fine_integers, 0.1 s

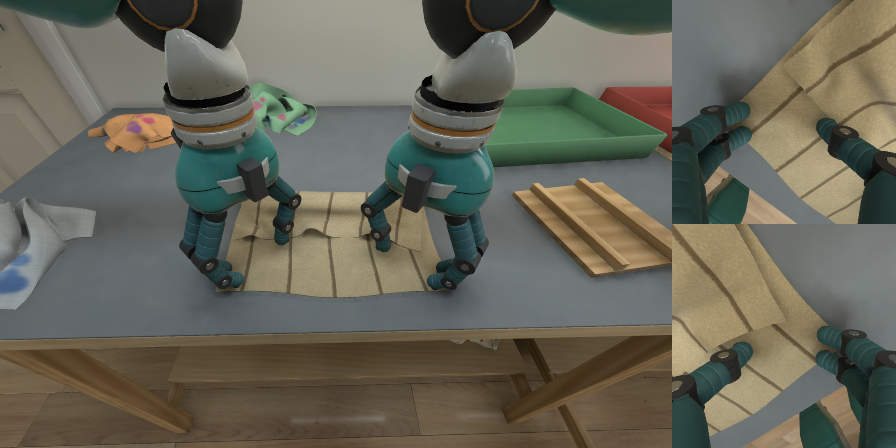R 387 -86 17, -1 0 -100, -61 -79 1, 54, tips 0 -36 145, 12 35 146, -12 35 146. L 393 92 17, -1 1 -100, 73 -68 -1, 55, tips 0 36 145, 12 -36 146, -12 -36 146. Base. Head 0 45. Camera 189 0 265, 71 0 -71, 0 -100 0
38659,-8630,1685,29678,-10112,-84,5356,0,-3551,14531,1151,3532,14641,-1152,3498,14638,39289,9185,1685,-28715,-12522,33,5502,0,3634,14530,1152,-3597,14641,-1151,-3559,14620,0,0,0,-18,7854

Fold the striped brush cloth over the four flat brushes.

38733,-8651,1344,29727,-10136,-69,3302,0,-2135,14278,1151,2476,14485,-1151,2440,14484,39264,9220,1343,-28720,-12532,59,3581,0,2328,14282,1151,-2546,14491,-1152,-2605,14471,7,-12,1,-48,7836
